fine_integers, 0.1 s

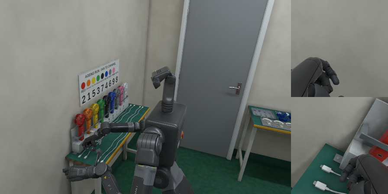R 549 -90 39, -1 28 -96, 100 0 -1, 12, tips 17 27 107, 18 64 107, 6 43 74, -10 40 66, -21 39 60. L 438 248 163, 67 -33 -67, -66 -67 -34, 12, tips 17 -28 107, 17 -66 108, 7 -44 74, -10 -40 66, -22 -40 59. Base. Camera -197 1015 1023, 27 -88 -38, -94 -32 7
54941,-9049,3851,-20667,-20707,-2849,1197,1713,2688,10653,1811,6441,10746,592,4331,7410,-986,4020,6615,-2137,3879,5986,43751,24831,16299,-25587,12763,-12820,1197,1683,-2800,10684,1730,-6632,10770,663,-4363,7380,-981,-4027,6607,-2176,-3951,5908,0,0,0

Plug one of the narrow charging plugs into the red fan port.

55025,-8841,3593,-20566,-20614,-3057,858,1796,2914,10629,1811,6041,10646,565,4343,7439,-990,4044,6646,-2111,3910,6019,43754,24829,16299,-25583,12763,-12824,1202,1680,-2810,10683,1685,-6606,10755,663,-4368,7394,-982,-4031,6619,-2134,-3947,5841,3,1,-1
